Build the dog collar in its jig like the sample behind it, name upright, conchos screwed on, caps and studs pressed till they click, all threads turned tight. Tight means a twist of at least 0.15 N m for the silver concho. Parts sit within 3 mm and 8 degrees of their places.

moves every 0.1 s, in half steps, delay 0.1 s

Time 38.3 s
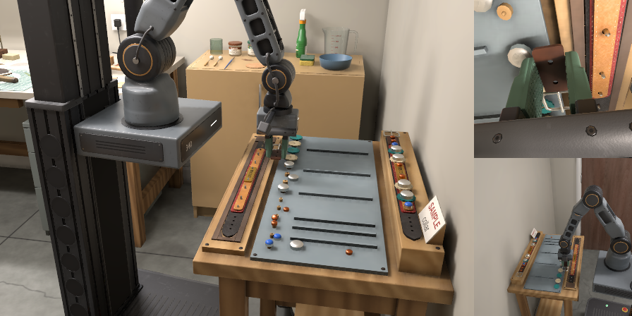C524 R522624533500600499402501520026e483499542

R478500594
R481502586
R486510567
R493516544
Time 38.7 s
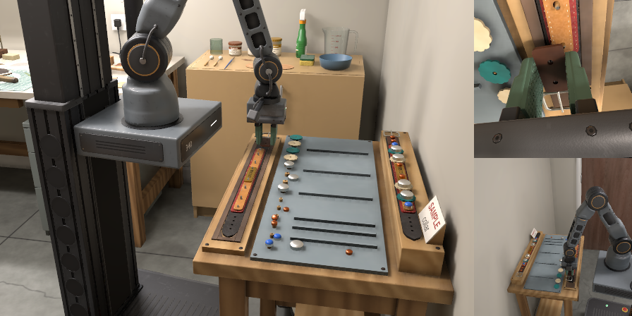C524 R517624554501600500402501520026e481497553

R497512521
hold
hold
hold
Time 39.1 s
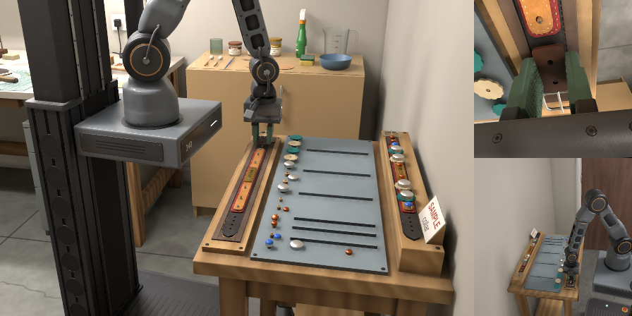C524 R515626560500600500402500520026e483498556

hold
R502504502
R502506502
R500508502
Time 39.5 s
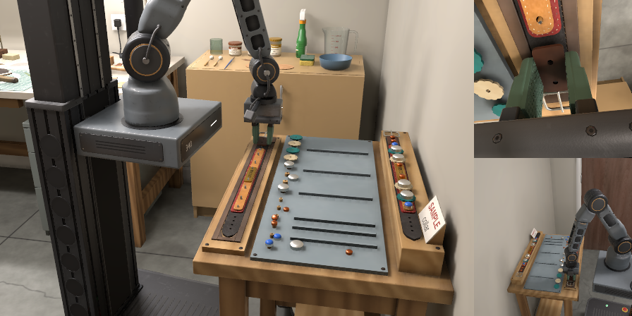C524 R516627560500600500402500520026e483498556

R500510500
R500510500
R500508500
R500506500
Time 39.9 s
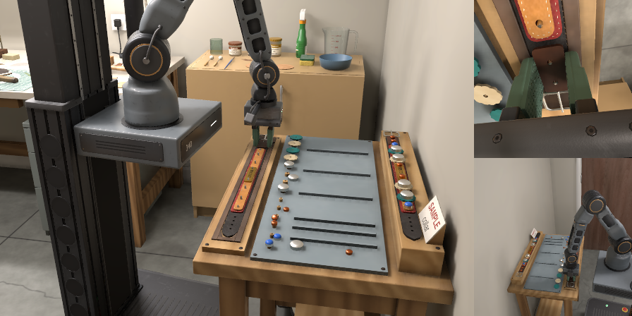C524 R516629560500600500402500520026e485499557

hold
R500500500
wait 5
R500500500500500500512
hold
hold
hold
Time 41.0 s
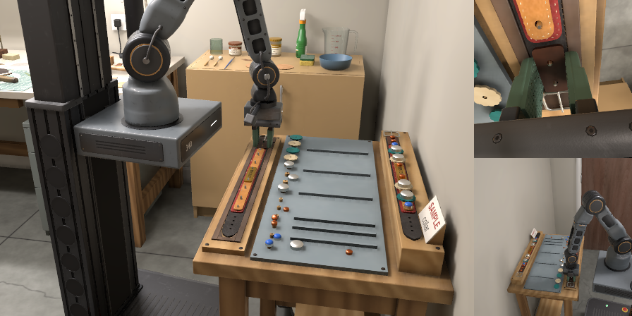C524 R516629560500600500402500520026e486500557

hold
hold
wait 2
R500488500
R502476502500500500510
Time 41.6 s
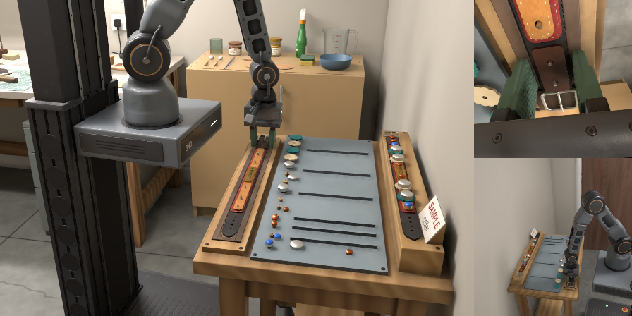C524 R516629560500600500402500520038e486500557

R518466509
R538462521
R559474531
R573490539
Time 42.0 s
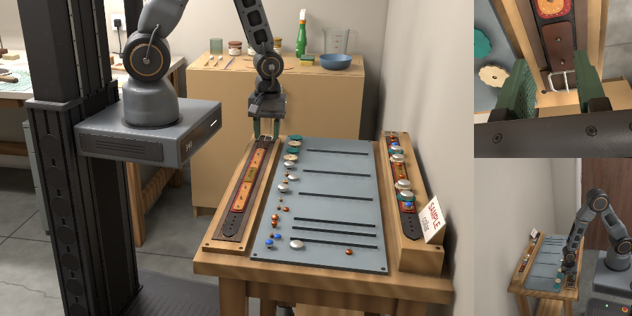C524 R518623561500600500402500520040e481497557

R575502541
R569504538
R551510529
R533516519
